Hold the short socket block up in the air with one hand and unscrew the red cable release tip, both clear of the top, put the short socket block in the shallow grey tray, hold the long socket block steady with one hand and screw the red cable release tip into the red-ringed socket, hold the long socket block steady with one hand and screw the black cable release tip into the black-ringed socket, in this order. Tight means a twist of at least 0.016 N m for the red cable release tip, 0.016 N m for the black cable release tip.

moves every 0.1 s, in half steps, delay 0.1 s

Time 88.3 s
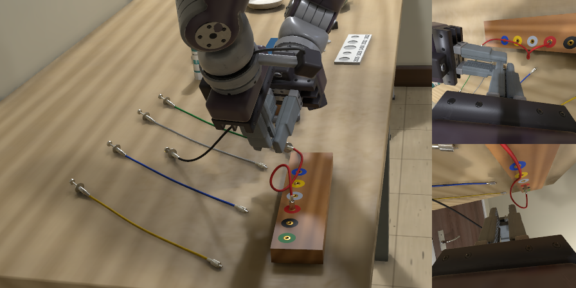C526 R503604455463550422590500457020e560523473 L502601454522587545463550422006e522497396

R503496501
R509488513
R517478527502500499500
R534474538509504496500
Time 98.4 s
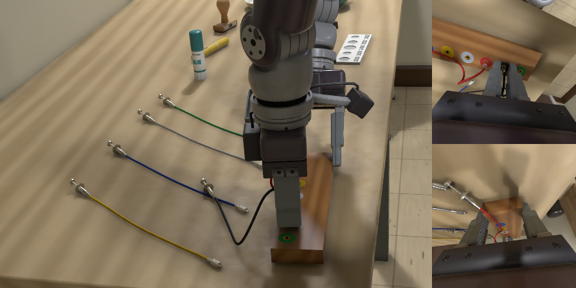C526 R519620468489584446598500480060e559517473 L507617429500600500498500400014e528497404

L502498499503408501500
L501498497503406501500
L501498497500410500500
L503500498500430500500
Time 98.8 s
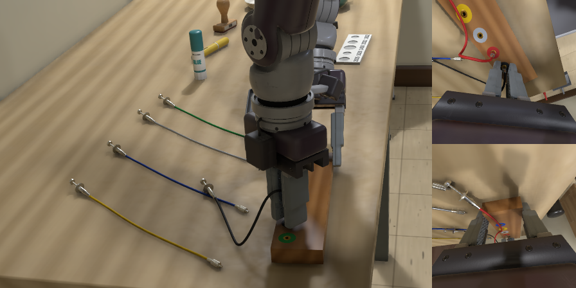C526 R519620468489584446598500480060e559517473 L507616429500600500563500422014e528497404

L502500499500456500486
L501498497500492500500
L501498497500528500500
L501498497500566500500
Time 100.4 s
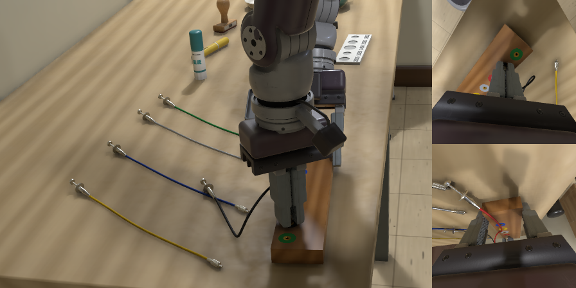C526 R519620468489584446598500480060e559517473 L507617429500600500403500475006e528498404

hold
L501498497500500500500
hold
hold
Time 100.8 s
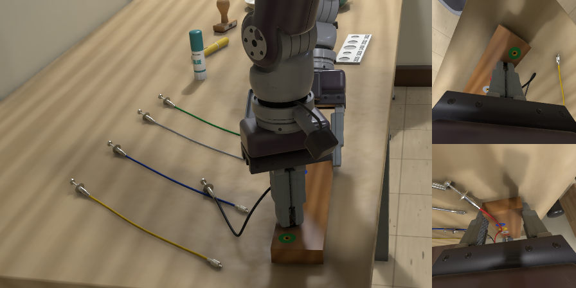C526 R519620468489584446598500480060e559517473 L507617429500600500402500482006e528497403

L501498497500484500510
L501498497500462500508
L501498497500432500500
L502498499500404500500
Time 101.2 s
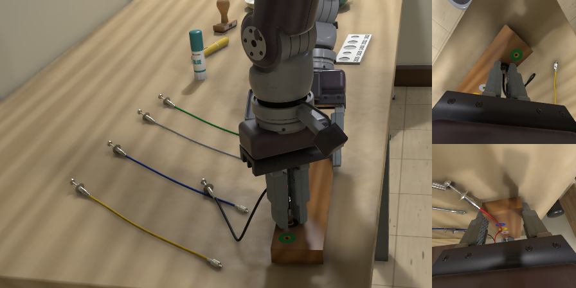C526 R519620468489584446598500480060e559517473 L507617429500600500407500463014e528497403

L502498499502392499500
L501498497502388499500
L501498497500388500500
L502498499500388500500
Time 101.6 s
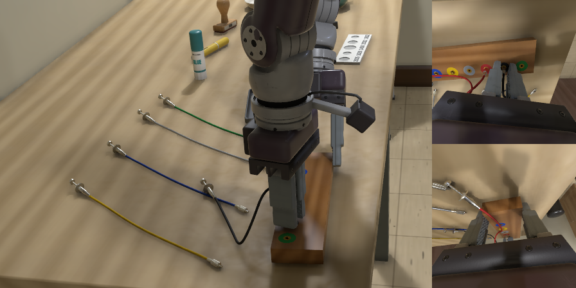C526 R519620468489584446598500480060e559517473 L507617429500600500462500408014e528497403

L502498499502388499500
L501498497502388499500
L501498497500390500500
L502498496500394500500
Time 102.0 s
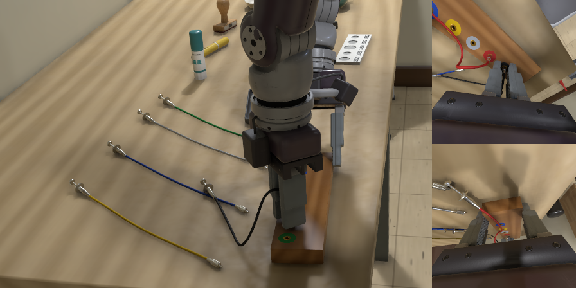C526 R519620468489584446598500480060e559517473 L507617429500600500542500409014e528497403

L503498498502418499500
L501498497501450502486
L501498497501490502500
L502498499500528500500
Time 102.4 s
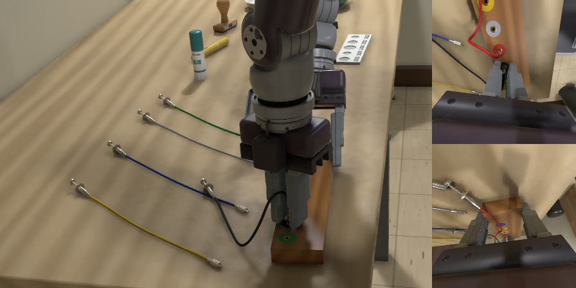C526 R519620468489584446598500480060e559517473 L507617429499600500581500442007e528497403

L502498499500568500500
L501498497500598500500
L501498497500610500500
L501498497498612501500
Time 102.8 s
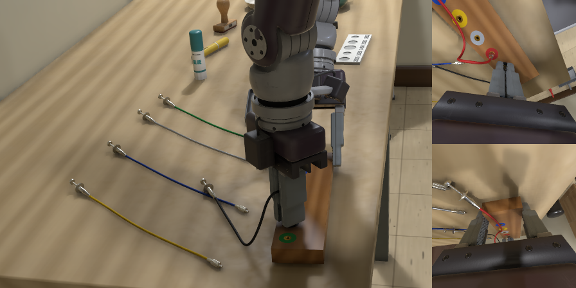C526 R519620468490584446598500480060e559517473 L507617429500600500539500408006e528497403

L501498497498612501500
L501498497500612500500
L502498496500610500500
L502498496498610501500
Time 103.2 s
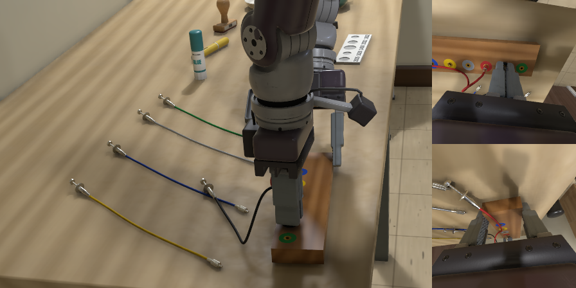C526 R519620468490584446598500480060e559517473 L507617429500600500458500409006e528497403

L501498497498612501500
L501498497500608500500
L501498497500582500500
L501498497498550501510
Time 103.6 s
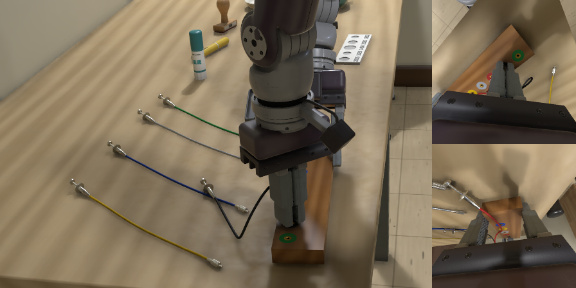C526 R519620468490584446598500480060e559517473 L507617429500600500406500466006e528497403

L501498497498510501508
L501498497501472502500
L501498497503432501500
L502498499502402499500
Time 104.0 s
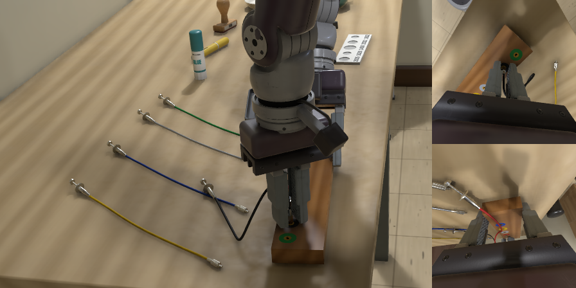C526 R519620468490584446598500480060e559517473 L508617429500600500407500464014e528497403

L500498500500390500500
L500498500500388500500
L501498497502388499500
L502498496502388499500
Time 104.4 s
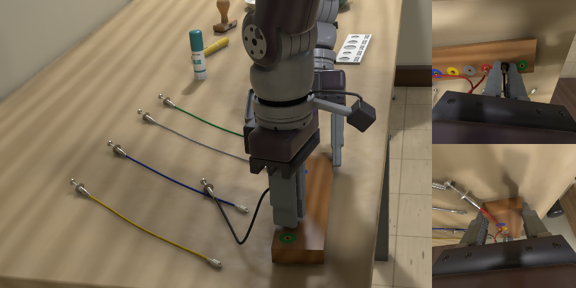C526 R519620468490584446598500480060e559517473 L507617429500600500462500408014e528498403

L501498497502390499500
L502498499502390499500
L501498497500388500500
L501498497500392500500
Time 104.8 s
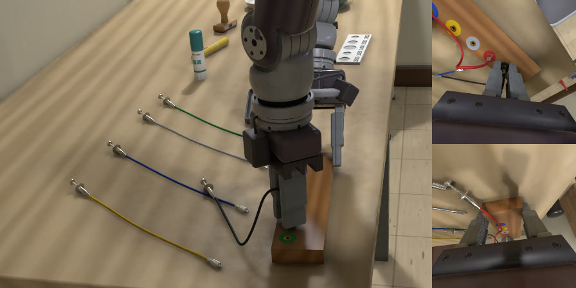C526 R519620468490584446598500480060e559517473 L507617429500600500542500409014e528498403

L502498499502418499500
L502498499502448499500
L501498497500474500500
hold
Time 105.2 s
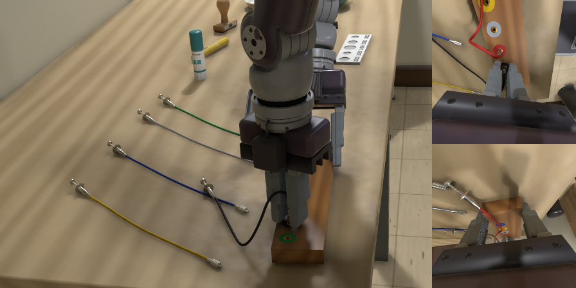C526 R519620468490584446598500480060e559517473 L507617429500600500582500443014e528498403

hold
hold
L501498497500518500486
L501498497500538500500
L501498497501568502500
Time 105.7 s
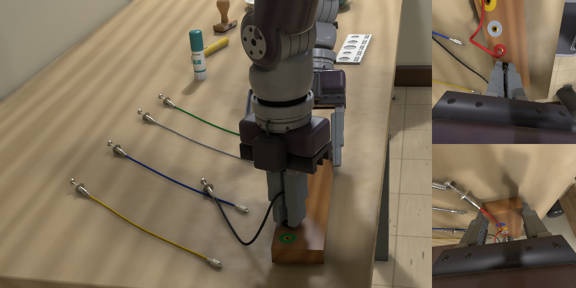C526 R519620468490584446598500480060e559517473 L507617429500600500580500441006e528498403

L502498499501596502500
L501498497498610501500
L501498497498612501500
L501498497500612500500
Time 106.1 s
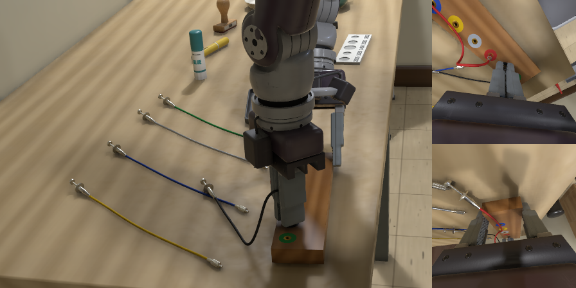C526 R519620468490584446598500480060e559517473 L507617429500600500529500404006e528497403

L501498497500606500500
L501498497498580501500
L501498497498552501500
L502498496500540500500
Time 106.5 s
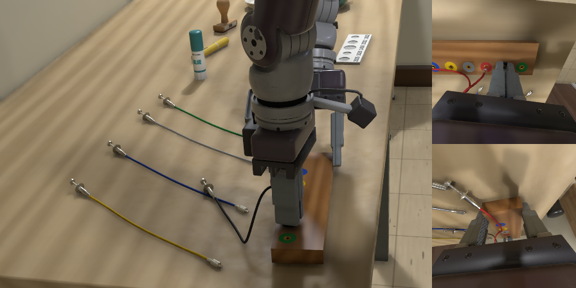C526 R519620468489584446598500480060e559517473 L507617429500600500457500410006e528498403

L502498496500538500500
L501498497500536500500
L501498497500540500500
L501498497500566500500
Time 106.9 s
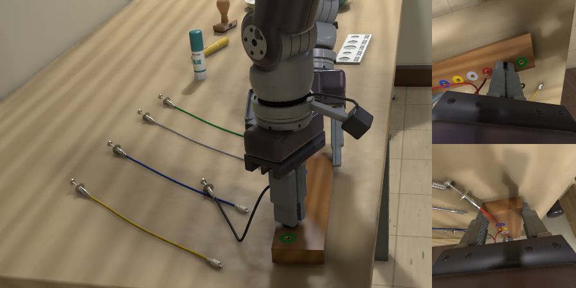C526 R519620468490584446598500480060e559517473 L507617429500600500433500426006e528498403

L501498497498590501500
L501498497499580503500
L501498497501550502510
L501498497500510500508
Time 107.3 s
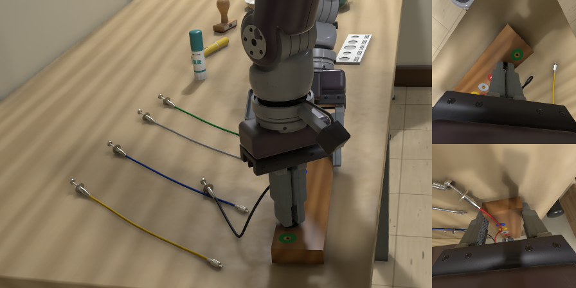C526 R519620468490584446598500480060e559517473 L507617429500600500404500471006e528498403

L501498497500472500500
L502498499500432500500
L502498499500402500500
L502498499502390499500
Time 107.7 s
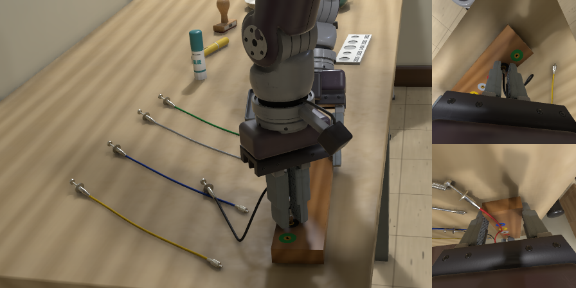C526 R519620468490584446598500480060e559517473 L507617429500600500410500456014e528498403

L501498497502390499500
L501498497500388500500
L501500497500388500500
L502498499502388499500
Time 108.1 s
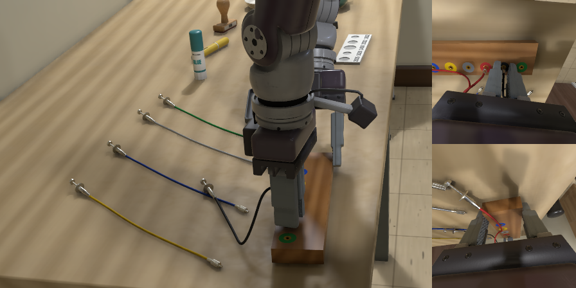C526 R519620468490584446598499480060e559517473 L507617429500600500471500404014e529498403

L502498499502388499500
L501498497502388499500
L501498497500394500500
L501498497500418500500
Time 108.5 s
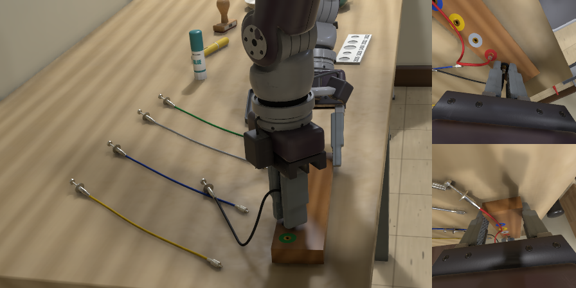C526 R519620468490584446598500480060e559517473 L507617429500600500552500414014e528498403

L502498499501450502486
L501498497501492502500
L501498497500530500500
L501498497500568500500
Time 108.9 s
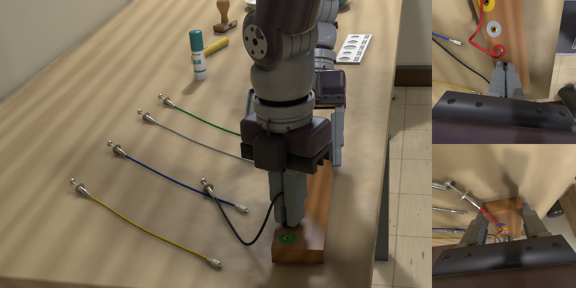C526 R519620468490584446598500480060e559517473 L507617429499600500580500440006e529498403

L501498497500596500500
L501498497500610500500
L501498497498612501500
L501498497498610501500
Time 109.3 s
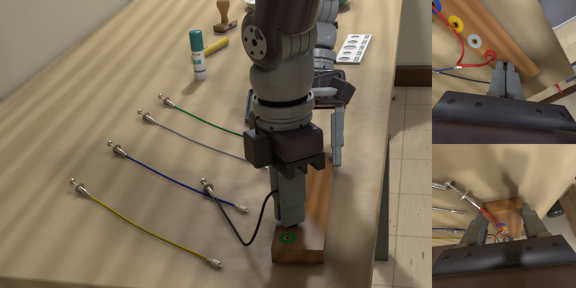C526 R519620468490584446598499480060e559517473 L507617429500600500529500404006e529498403

L501498497500610500500
L501498497500612500500
L501498497498612501500
L501498497498612501500
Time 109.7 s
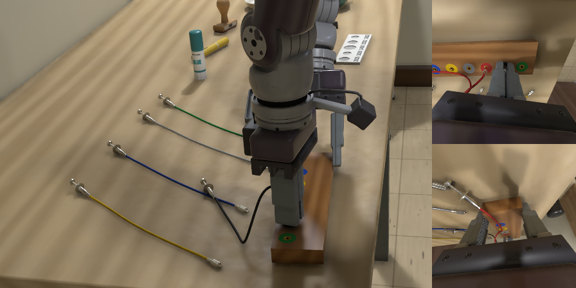C526 R519620468489584446598500480060e559517473 L507617429500600500449500414006e528498403

L501498497500606500500
L501498497501582502500
L501498497499552503500
L502498496498526501500
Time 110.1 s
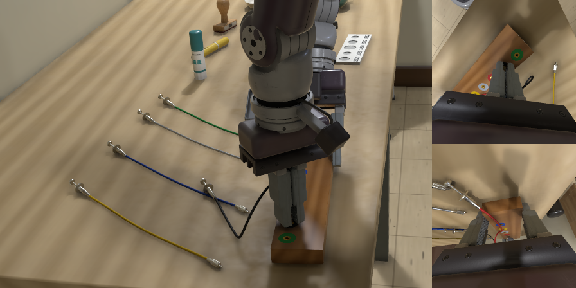C526 R519620468489584446598499480060e559517473 L507617429500600500404500471006e528498403

hold
hold
L501498497500484500510
L501498497500462500508
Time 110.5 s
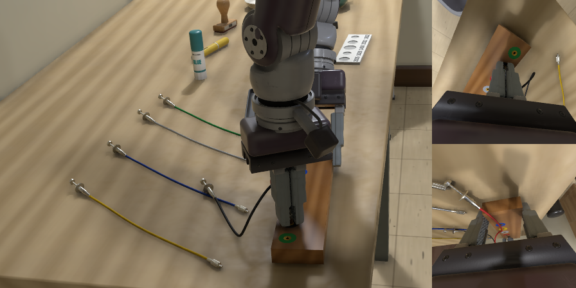C526 R519620468490584446598500480060e559517473 L507617429500600500402500482006e529498403

L501498497502430499500
L502498496502404499500
L503498498500390500500
L503498498500388500500
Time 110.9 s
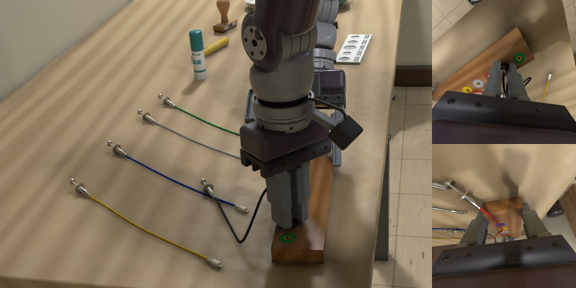C526 R519620468490584446598500480060e559517473 L508617429500600500421500439014e529498403

L503498498502388499500
L503498501502388499500
L501498502502388499500
L503498501500390500500
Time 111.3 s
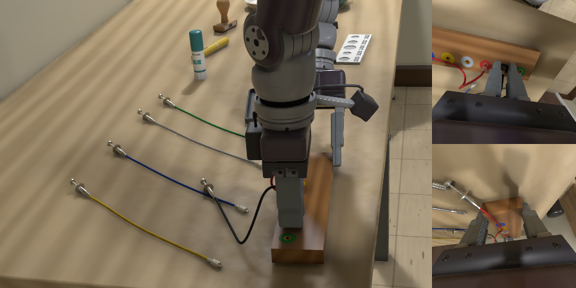C526 R519620468490584446598499480060e559517473 L508617429500600500492500400014e529498403

L503498501500390500500
L501498502502396499500
L500498500503428501500
L502498499501464502500
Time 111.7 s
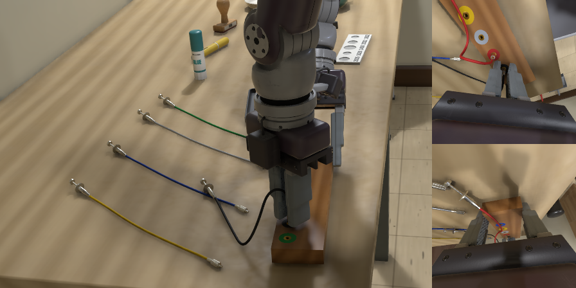C526 R519620468490584446598499480060e559517473 L508616430500600500566500425014e529498403

L502498499500484500500
L502498499500488500500
L499498498500488500500
L501498497500492500486
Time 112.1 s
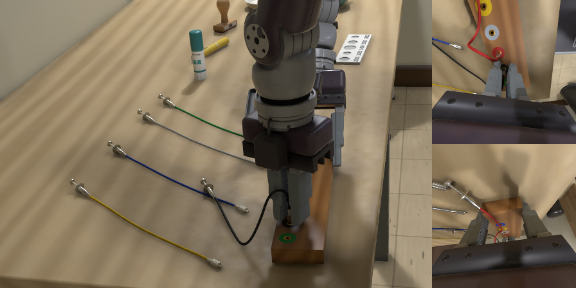C526 R519620468490584446598499480060e559517473 L508616430500600500580500440014e529498403

L501498497500510500500
L503498498500532500500
L502498496500560500500
L502498496500584500500
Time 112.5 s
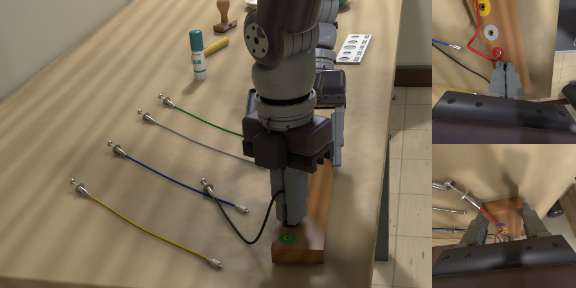C526 R519620468490584446598500480060e559517473 L508616430500600500575500434006e529498403

L503498493500596500500
L503498493500596500500
L501498494498596501500
L501498494498596501500
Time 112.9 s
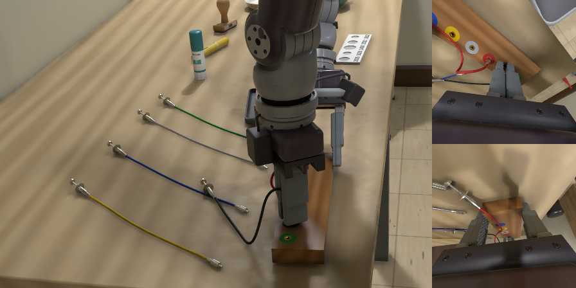C526 R519620468490584446598500480060e559517473 L508616429500600500519500402006e529497403

L500498493500596500500
L498498494500596500500
L498498494498596501500
L498498494499592503500
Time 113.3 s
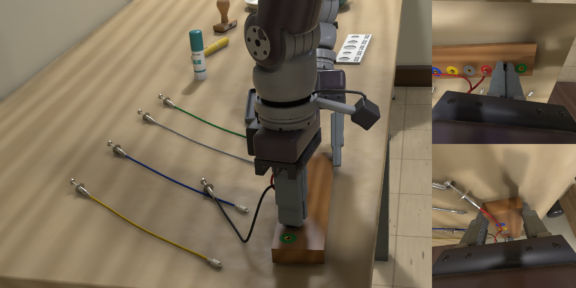C526 R519620468490584446598499480060e559517473 L508616429500600500450500414006e529497402

L500498496501574502500
L500498496500550500500
L500496496498524501500
L501496497498508501500
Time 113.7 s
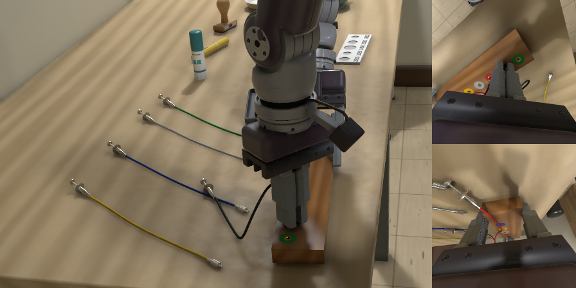C526 R519620468490584446598499480060e559517473 L508616428500600500412500453006e529497402

L501498497
hold
hold
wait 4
L501498497500506500500
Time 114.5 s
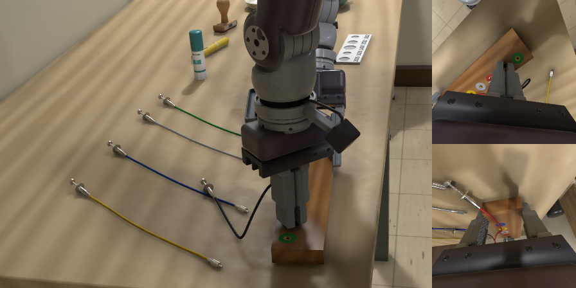C526 R519620468490584446598500480060e559517473 L508616428500600500410500456006e529497402

L501498497500512500500
L501496497500514500500
L501498497500514500500
L501498497500512500500
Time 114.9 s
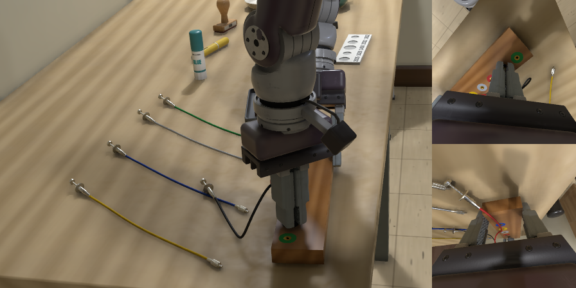C526 R519620468490584446598500480060e559517473 L508616428500600500407500462006e529497402

L501498497500512500500
L501498497500514500500
L501496497500514500500
L501496497500514500500
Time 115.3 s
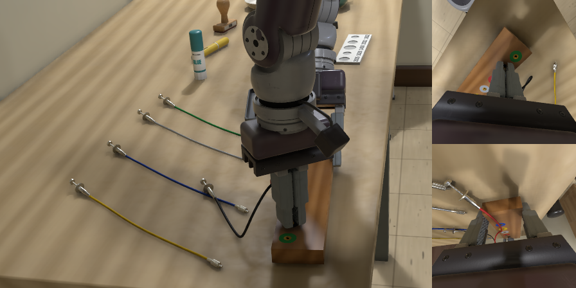C526 R519620468490584446598500480060e559517473 L508616428500600500404500472006e529497402

L501498497500514500500
hold
hold
L501498497500484500510
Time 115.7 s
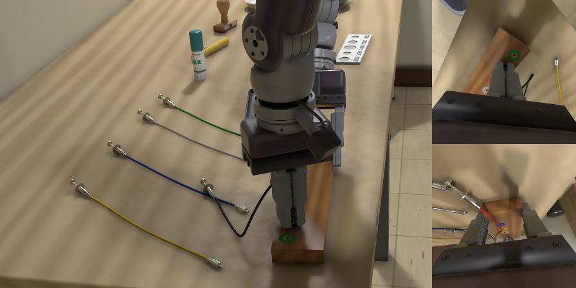C526 R519620468490584446598500480060e559517473 L508616428500600500402500480006e529497402

L502496499500462500508
L502496499500432500500
L503498501500404500500
L503500501500392500500
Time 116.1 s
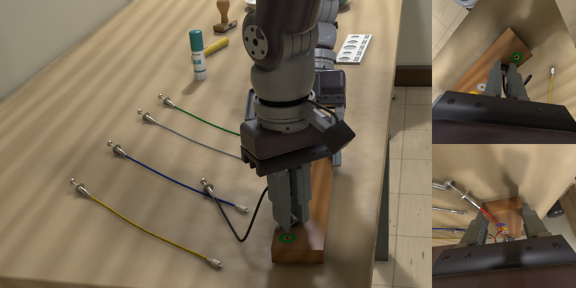C526 R519620468489584447598500480060e559517473 L508616428500600500411500454014e529497402

L503498501502390499500
L501498502502390499500
L500498500500388500500
L500498500500390500500
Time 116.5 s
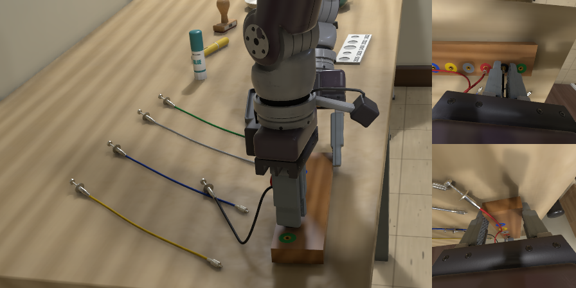C526 R519620468489584447598500480060e559517473 L508616429500600500472500404014e529497402

L500498500503390501500
L499498498503390501500
L500498496502394499500
L501498497500418500500
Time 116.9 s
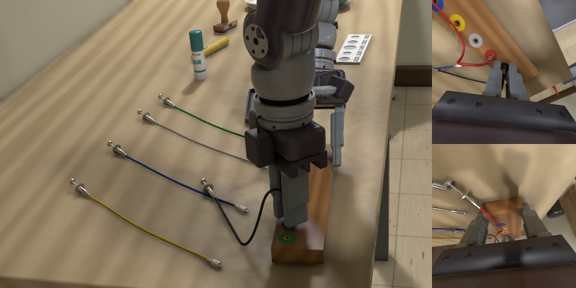C526 R519620468489584447598500480060e559517473 L508616429500600500552500414014e529498402

L501496497500450500486
L501496497500492500500
L501498497500528500500
L502498499500560500500
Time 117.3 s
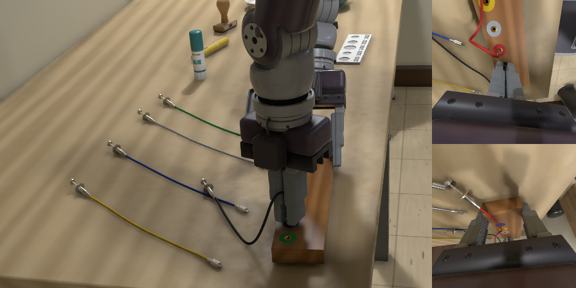C526 R519620468490584447598500480060e559517473 L507616429500600500580500440006e529497402

L502498499500584500500
L501498497500596500500
L501498497500596500500
L501498497500596500500
